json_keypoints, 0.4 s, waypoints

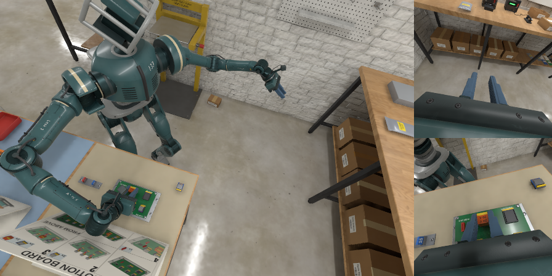R 430 -279 50, -37 65 -66, 86 50 1, 23. L 526 642 121, 77 33 -55, 40 -92 1, 27. Base. Camera 764 -327 888, -32 46 -83, 68 72 13
{"right": {"points": [474.2, -357.0, 129.7, 411.2, -289.4, 50.2, 448.3, -267.9, 50.7]}, "left": {"points": [433.9, 602.2, 186.3, 535.6, 620.8, 121.0, 516.7, 663.6, 120.6]}, "base": [0.0, 0.0, 0.000]}

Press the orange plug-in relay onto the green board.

{"right": {"points": [474.2, -355.9, 133.7, 421.1, -283.6, 53.5, 438.4, -273.5, 53.6]}, "left": {"points": [434.3, 601.8, 186.8, 536.0, 620.4, 121.4, 517.1, 663.3, 121.0]}, "base": [0.0, 0.1, 0.000]}
